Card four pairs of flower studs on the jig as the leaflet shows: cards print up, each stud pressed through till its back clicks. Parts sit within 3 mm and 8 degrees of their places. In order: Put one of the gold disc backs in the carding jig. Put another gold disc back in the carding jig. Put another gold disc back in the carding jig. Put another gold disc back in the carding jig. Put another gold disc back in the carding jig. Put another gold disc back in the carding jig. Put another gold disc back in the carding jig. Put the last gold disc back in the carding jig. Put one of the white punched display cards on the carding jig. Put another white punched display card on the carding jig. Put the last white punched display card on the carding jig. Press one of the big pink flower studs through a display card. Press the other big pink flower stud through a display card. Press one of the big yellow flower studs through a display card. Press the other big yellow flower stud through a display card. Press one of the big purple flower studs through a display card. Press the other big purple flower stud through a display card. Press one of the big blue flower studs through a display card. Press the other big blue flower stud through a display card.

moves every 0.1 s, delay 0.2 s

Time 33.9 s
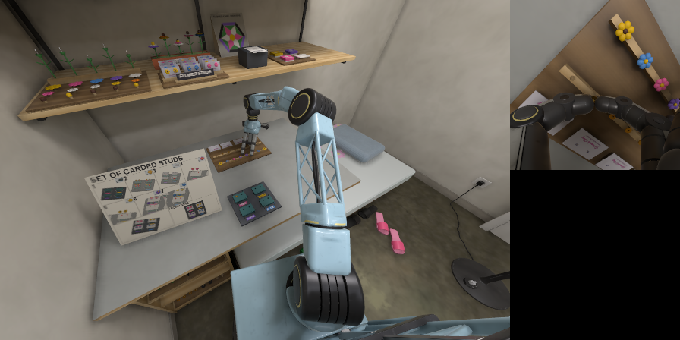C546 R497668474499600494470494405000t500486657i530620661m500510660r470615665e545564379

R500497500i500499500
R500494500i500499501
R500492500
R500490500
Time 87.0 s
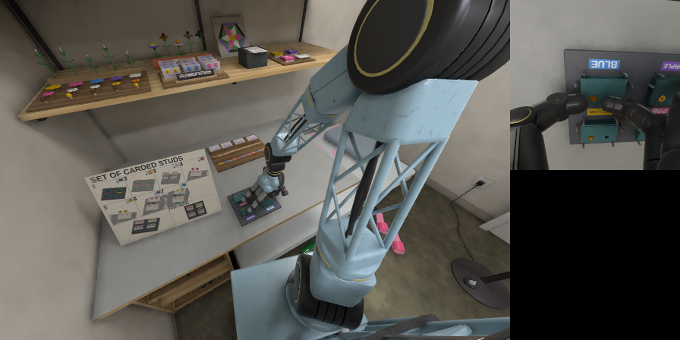C546 R515668367492600496412491453016t500478658i530617663m500517660r470618663e545505307

Rt500498501i500505496r500504496
R501498500t500499501i500505496r500503497
Rt500500501i500505496
R500499500t500503500
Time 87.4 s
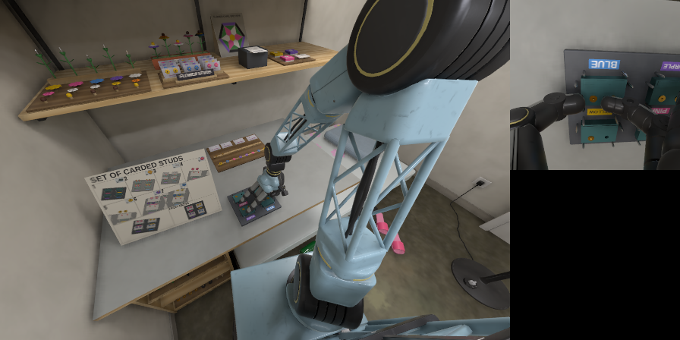C546 R515668367492600496412491453020t500475658i530621660m500518660r470623658e545505307

Rt500505500i500502498
Rt500505500
hold
R500497500i500503497
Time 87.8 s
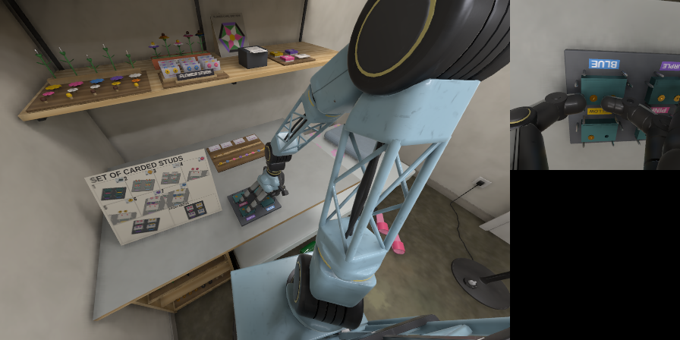C546 R515668367492600496412491453016t500478658i530622659m500518660r470625657e545505306

R500491500
R497486504
R492484510500501500500
R485488521500502500500
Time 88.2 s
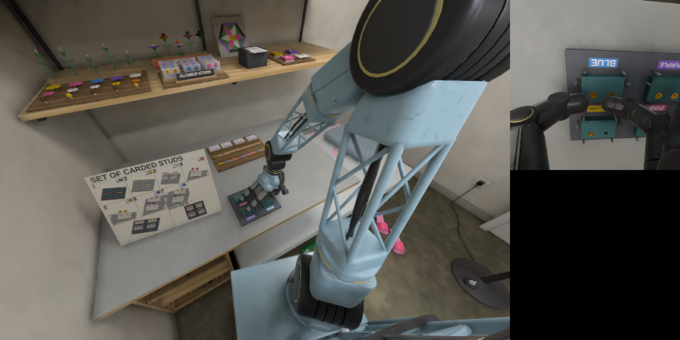C546 R515665367492600496412491453015t500479658i530622659m500518660r470625657e545504305

R478494531499503499500
R472500539500504499500
R470502542500504499500
R469501543501504500500
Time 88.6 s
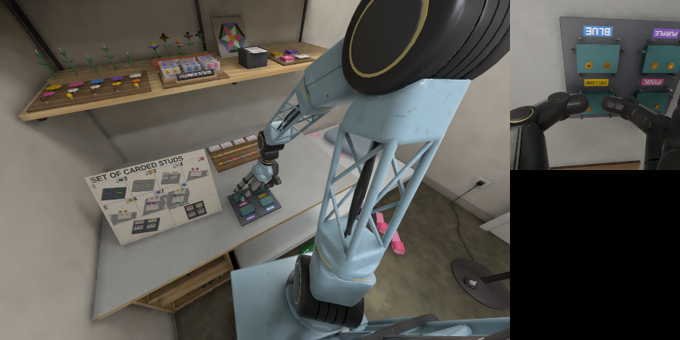C546 R507661377493600496410492456015t500480658i530622659m500518660r470625657e543505307

R468501545501504500500
R469501544501504500500
R469501544501504500500
R468501544501504500500
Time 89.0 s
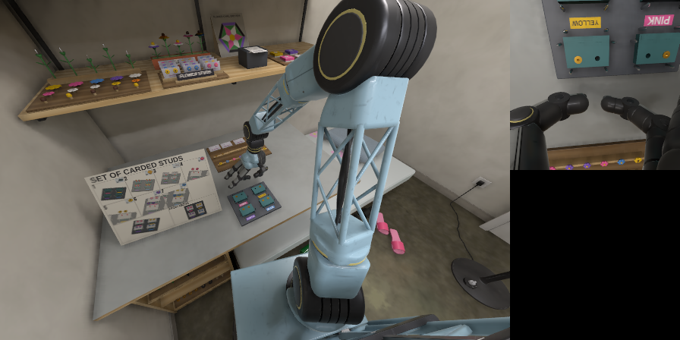C546 R494661396494600497408493462015t500480658i530622659m500518660r470625657e540512324

R468501544501504500500
R467501543501504500500
R465500541501504500500
R464500540501503500500
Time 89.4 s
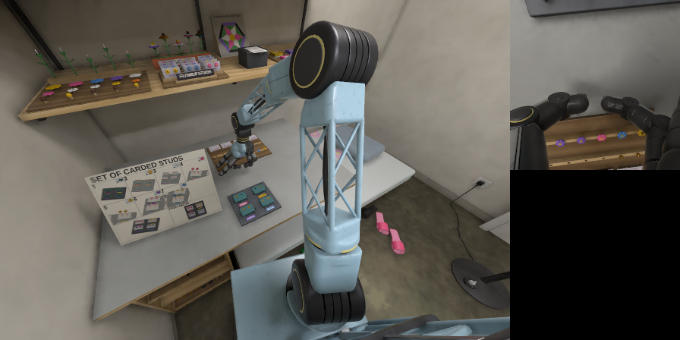C546 R479661418494600497405493469015t500480658i530622659m500518660r470625657e531523342

R464501540501503499500
R465501540501503500500
R464501538501504500500
R468500534
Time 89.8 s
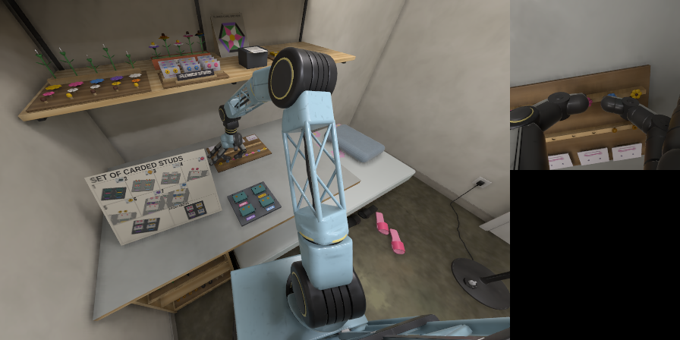C546 R464662435495600497404494473015t500480658i530622659m500518660r470625657e522534354

R473501529502502500500
R481504521502502500500
R488508513
R494510507
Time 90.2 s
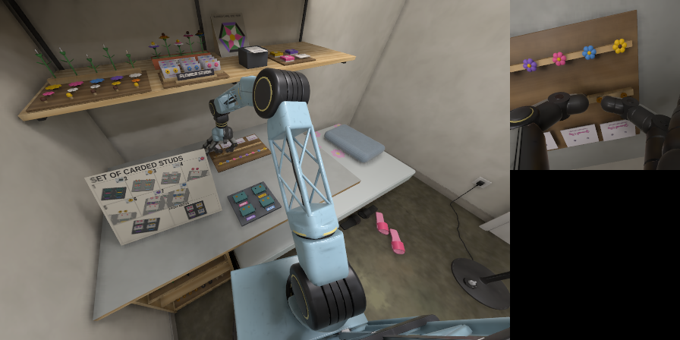C546 R453662447495600498403495477015t500480658i530622659m500518660r470625657e515543361

R498508502
R499505500
hold
hold
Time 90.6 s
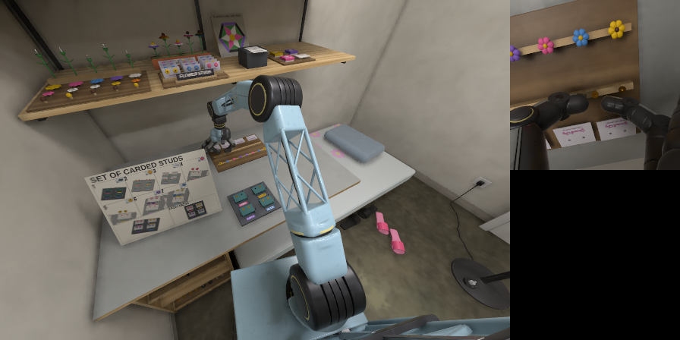C546 R451666450495600499403495478015t500480658i530622659m500518660r470625657e512548364

hold
R500501500
R500503500
R500505499
R500506499
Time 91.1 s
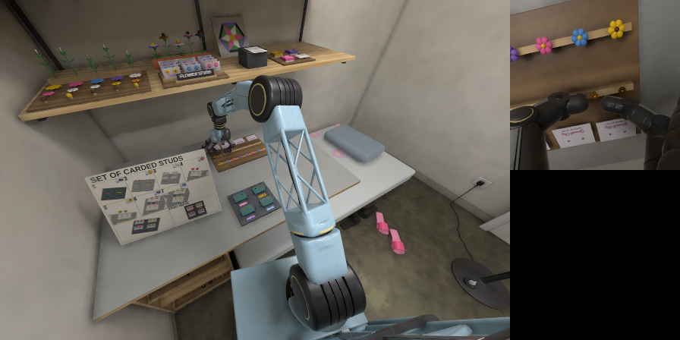C546 R450666450495600499403495478015t500480658i530622659m500518660r470625657e512548364

R500505500499501500500
R500503500
R500501500500500500500
hold
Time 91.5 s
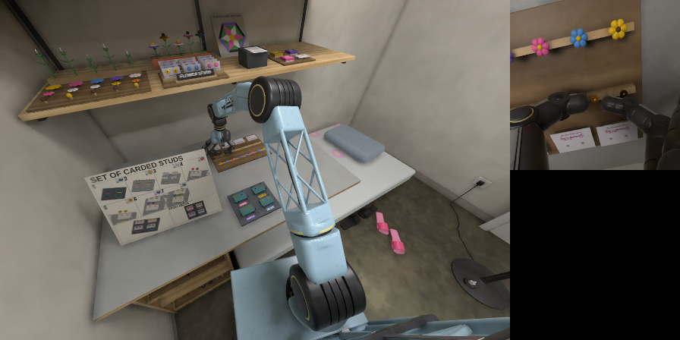C546 R450668450495600499403495478015t500480658i530622659m500518660r470625657e512549365

Rt500503500i500502498m500496500
Rt500505500m500495500
Rm500495500
Rt500504500i500503497m500495500
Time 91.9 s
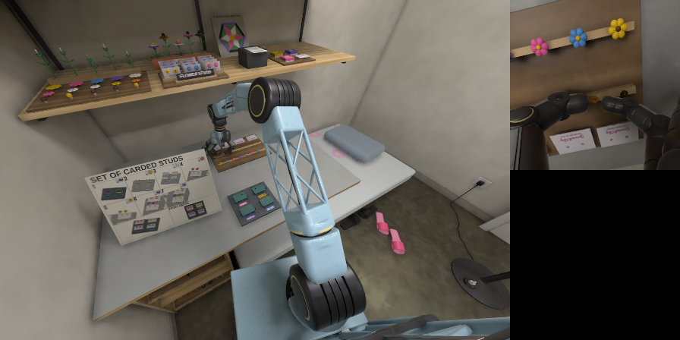C546 R450669450495600499403495478014t500480658i530622659m500518660r470625657e512549365

Rt500504500m500495500
Rt500504500m500495500
Rt500504500m500495500
Rt500500499m500498499
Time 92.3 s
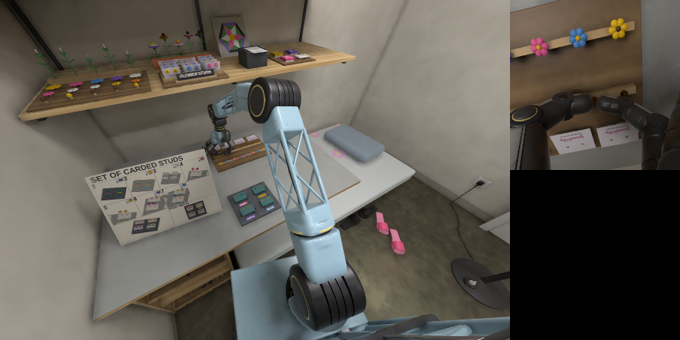C546 R450669450495600499403495478002t500485658i530621661m500511660r470625657e512549365

Ri500502498m500498498r500496503
Ri500501499r500494505
Ri500500499r500493505
Ri500500499r500495504
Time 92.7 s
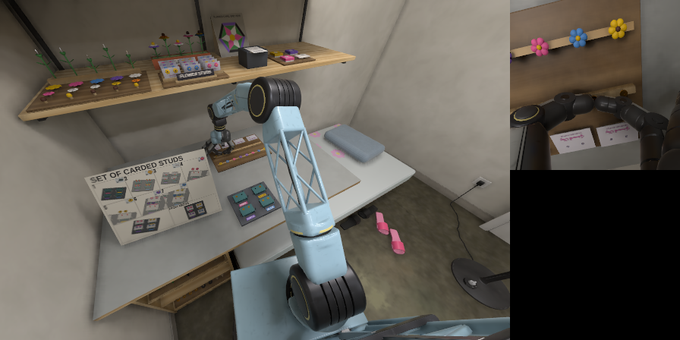C546 R450669450495600499403495478000t500486658i530620661m500509660r470624657e512549365

R501500500
hold
Ri500504496r500498502
hold
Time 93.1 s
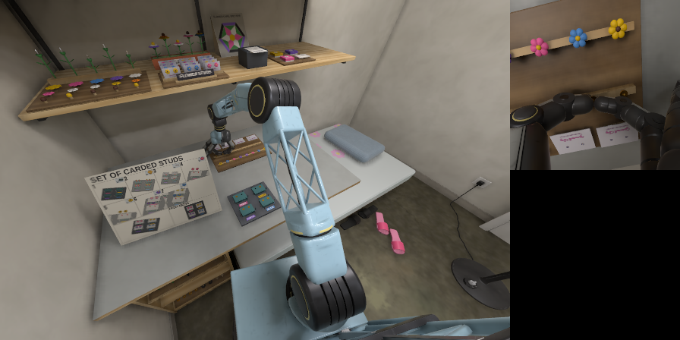C546 R450669450495600499403495478000t500486658i530615665m500509660r470617663e512549365

R500498500
R500495500
R500493500
R500491500
R500489500
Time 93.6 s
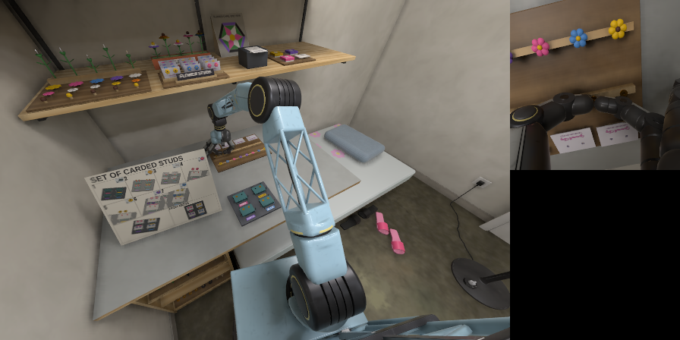C546 R450668450495600499403495478000t500486658i530614666m500509660r470615665e512549364

R505488495
R513489486
R521491477500500501500
R528495469
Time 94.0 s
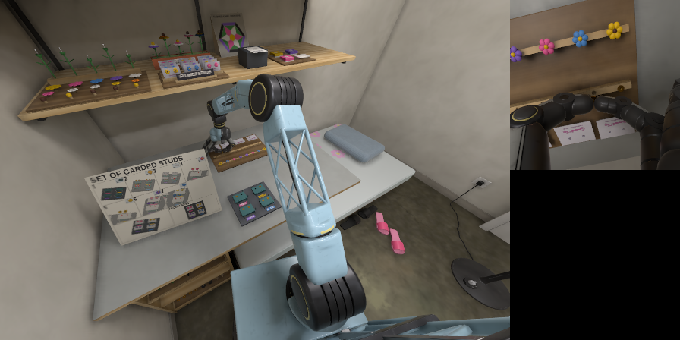C546 R451664449495600499403495478000t500486658i530614666m500509660r470615665e513546362

R534498464499500501500
R537498461
R537498459499501501500
R536499458
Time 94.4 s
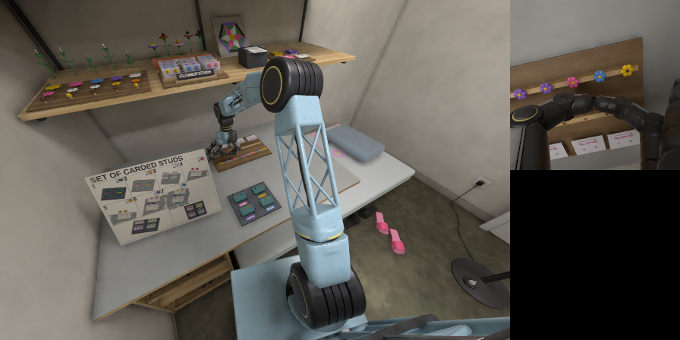C546 R462661436494600499403494478000t500486658i530614666m500509660r470615665e521534354

R535499457
R533499456
R531498454499500500500
R529499453499499501500
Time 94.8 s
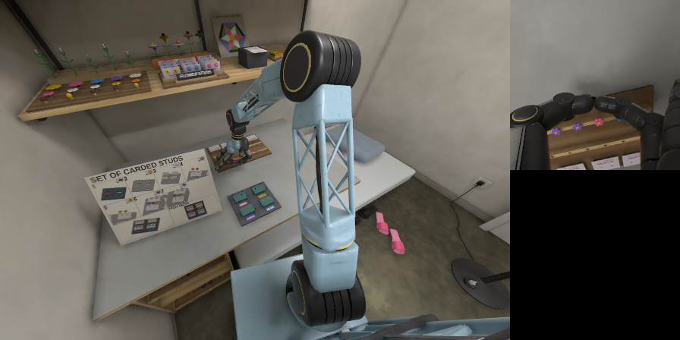C546 R477661418492600499403492479000t500486658i530614666m500509660r470615665e531522341

R528499454
R527499455
R524499459
R519501465
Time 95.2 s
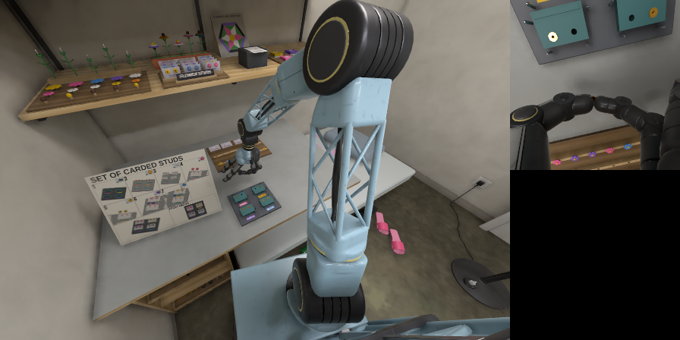C546 R490661398491600499403491478000t500486658i530614666m500509660r470615665e537513326

R514504475
R509509485
R505511493
R501509498
